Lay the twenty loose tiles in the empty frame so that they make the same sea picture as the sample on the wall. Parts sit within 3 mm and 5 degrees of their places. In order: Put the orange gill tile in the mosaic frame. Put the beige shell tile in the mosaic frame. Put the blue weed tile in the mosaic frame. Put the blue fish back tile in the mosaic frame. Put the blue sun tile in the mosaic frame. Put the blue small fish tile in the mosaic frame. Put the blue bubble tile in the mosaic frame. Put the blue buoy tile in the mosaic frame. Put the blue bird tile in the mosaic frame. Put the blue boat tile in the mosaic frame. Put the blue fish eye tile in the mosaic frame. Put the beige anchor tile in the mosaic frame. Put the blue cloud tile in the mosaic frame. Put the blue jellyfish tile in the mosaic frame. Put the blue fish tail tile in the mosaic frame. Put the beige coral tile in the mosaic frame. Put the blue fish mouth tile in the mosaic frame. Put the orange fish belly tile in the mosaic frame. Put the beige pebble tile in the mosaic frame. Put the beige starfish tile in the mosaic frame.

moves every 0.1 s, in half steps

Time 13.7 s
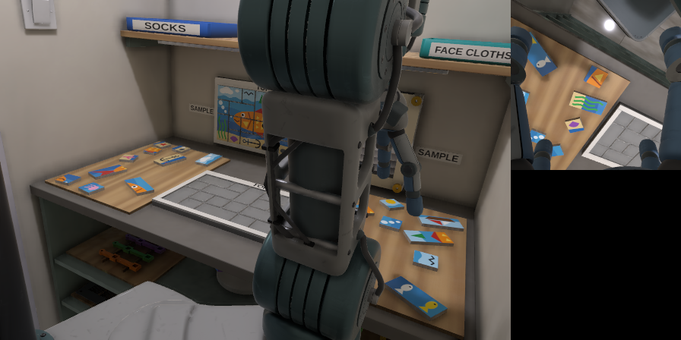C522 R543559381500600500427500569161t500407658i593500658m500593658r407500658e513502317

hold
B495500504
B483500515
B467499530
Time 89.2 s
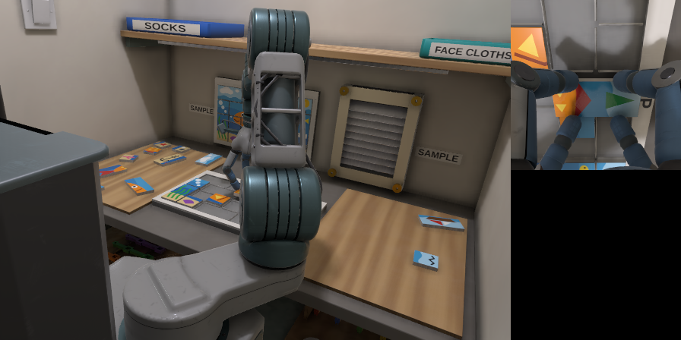C522 R502603474500600500596500529056t500463656i538500656m500537656r463500656e509509408

hold
R499504498
R499510498
R497512500
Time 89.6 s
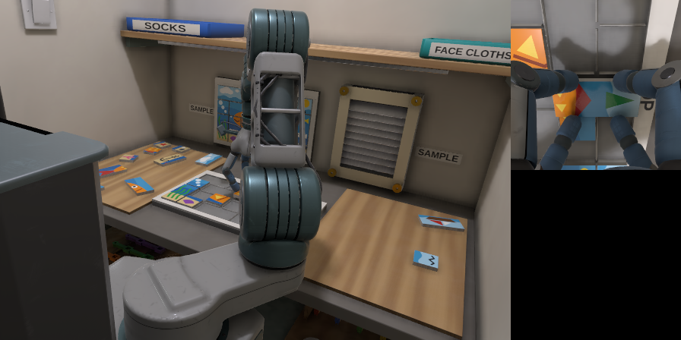C522 R502604474500600500596500530056t500463656i538500656m500537656r463500656e509509409

R499510498
R500508500t500508497i485500495m500486495r514500495
R500506500t500499500i498500499m500499499r501500499
R500500500t500492501i508500501m500508501r492500501
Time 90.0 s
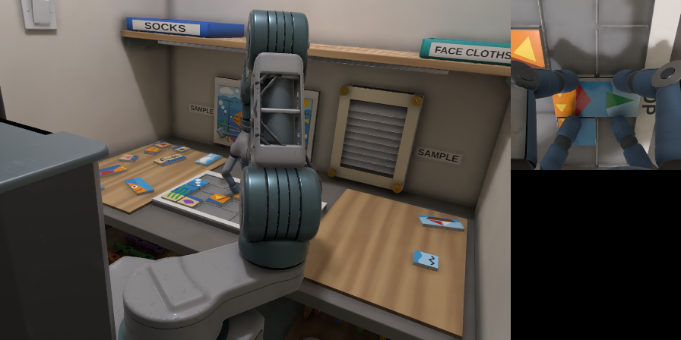C522 R502606474500600500596500530056t500462656i538500656m500537656r463500656e509510409

R500496500t500490501i509500501m500510501r490500501
Ri510500502m500511502
Rt500497501i505500501m500505501
Rr498500500
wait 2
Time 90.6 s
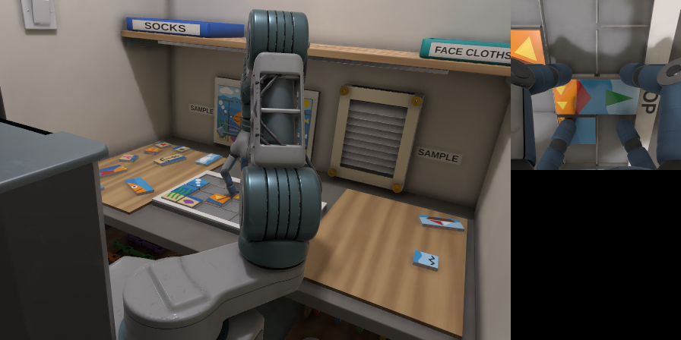C522 R502605474500600500596500530075t500453658i547500658m500547658r453500657e509510409

R500496500t500505500i495500500m500495500r504500500
R502492499
R505484496500502500500t500506500i495500500m500495500r504500500
R511480491500504500500i496500500m500496500r504500500
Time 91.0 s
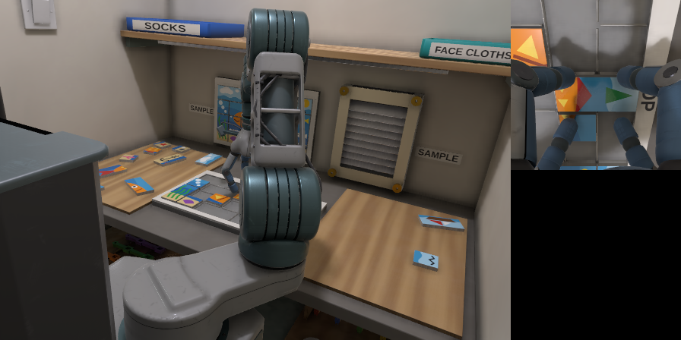C522 R502604474500600500596500529065t500458658i542500658m500543658r457500657e509509408

R528484481500508500500t500502499i497500499m500497499
R548490467500514500500t500507498i489500497m500489497r510500498
R573494451500520500500t500501500i499500500m500499500r502500500
R593498437500522500500t500499501
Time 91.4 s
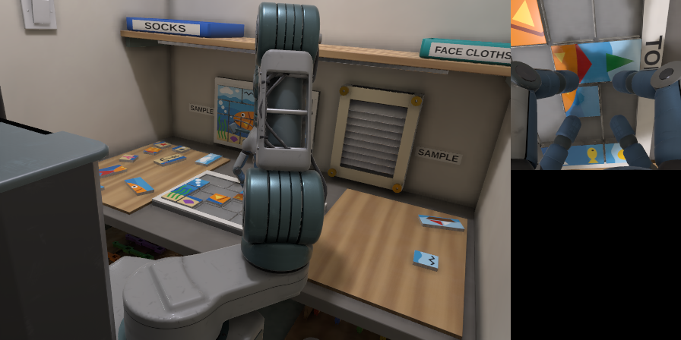C522 R512601468500600500598500520053t500464656i536500656m500536656r463500656e513507401

R606500428500522500500t500497501
R610500427500522500500e545494434
R611500424500522500500
R612500423498524501500
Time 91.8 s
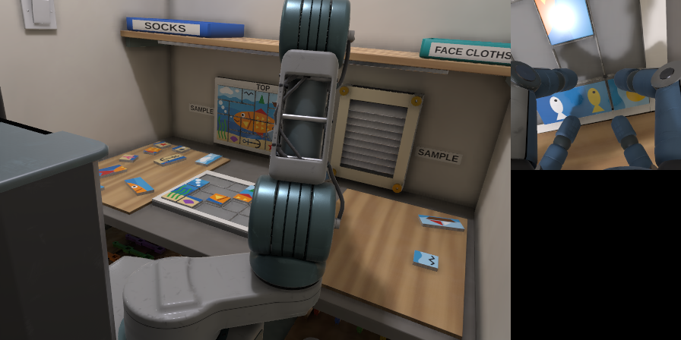C522 R535601452500600501600500504060t500461657i539500657m500539657r461500657e522505388

R611500424498524501500
R612500425499522498500
R611500424499522498500
R611500424500524500500
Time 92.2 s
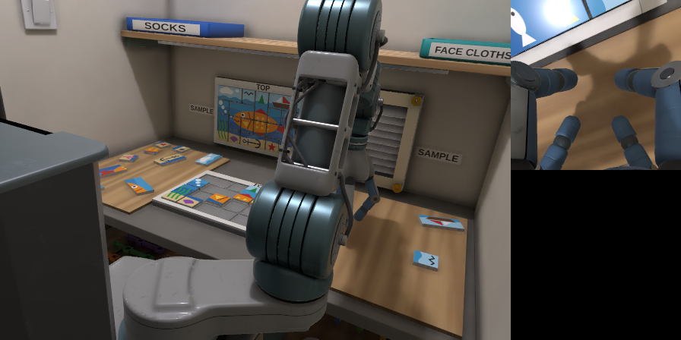C522 R558601436500600500599500487060t500461657i539500657m500539657r461500657e529504378

R612500425500524500500
R612500425499522498500
R607504429499522498500
R599508432499522498500e544516476
